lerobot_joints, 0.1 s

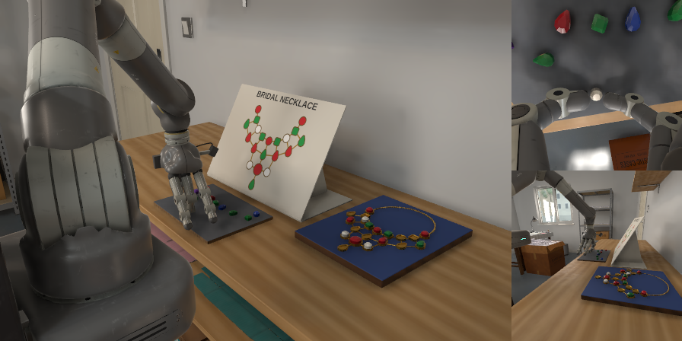R joints -71 48 -31 97 14 55 118, 440 411 816, -2 -7 -100, -26 -96 7, 15, tips 0 -21 158, 30 125 157, 0 18 160, -30 122 160. Torso joints 726. Camera -102 -517 1324, 60 71 -36, 76 -65 -3
{"j1.pos": -71.1, "j2.pos": 47.6, "j3.pos": -31.1, "j4.pos": 97.0, "j5.pos": 14.0, "j6.pos": 55.2, "j7.pos": 117.8, "grip.pos": 10, "thumb_x.pos": 0.0, "thumb_y.pos": -20.5, "thumb_z.pos": 157.9, "index_x.pos": 30.3, "index_y.pos": 124.6, "index_z.pos": 156.9, "middle_x.pos": 0.0, "middle_y.pos": 17.9, "middle_z.pos": 160.1, "ring_x.pos": -30.3, "ring_y.pos": 121.9, "ring_z.pos": 159.5, "t1.pos": 725.8}

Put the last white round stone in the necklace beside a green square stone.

{"j1.pos": -71.1, "j2.pos": 47.6, "j3.pos": -31.1, "j4.pos": 97.0, "j5.pos": 14.0, "j6.pos": 55.1, "j7.pos": 117.8, "grip.pos": 9, "thumb_x.pos": 0.0, "thumb_y.pos": -18.8, "thumb_z.pos": 157.8, "index_x.pos": 30.3, "index_y.pos": 124.4, "index_z.pos": 157.6, "middle_x.pos": 0.0, "middle_y.pos": 16.0, "middle_z.pos": 160.0, "ring_x.pos": -30.3, "ring_y.pos": 125.5, "ring_z.pos": 155.9, "t1.pos": 725.8}
